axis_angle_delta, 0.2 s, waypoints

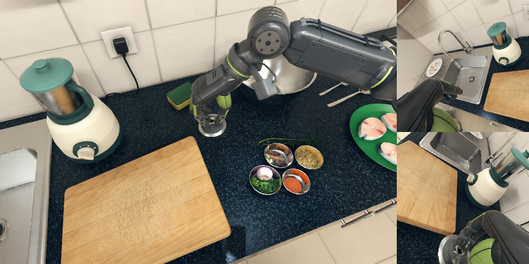R 418 -436 157, -8 -4 -100, 88 46 -9, 12, tips 15 34 124, 21 62 126, 4 60 125, -13 55 121, -27 57 109. L 356 -59 428, 0 0 -100, -100 0 0, 96, tips 15 12 123, 21 -106 124, 4 -106 125, -13 -107 122, -28 -104 102. Camera 289 -131 573, 28 -51 -82, -89 -45 -3

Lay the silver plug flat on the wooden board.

right position: 0.7 5.3 0.7; rotation: -0.42 0.82 0.39 3.8; gripper: 0.0; thumb: 0.2 1.5 -0.5; index: -0.1 -1.0 -0.3; middle: 0.0 -0.5 -0.2; little: 0.0 0.0 0.0
left position: 0.1 0.0 0.0; rotation: -0.99 -0.10 -0.06 0.1
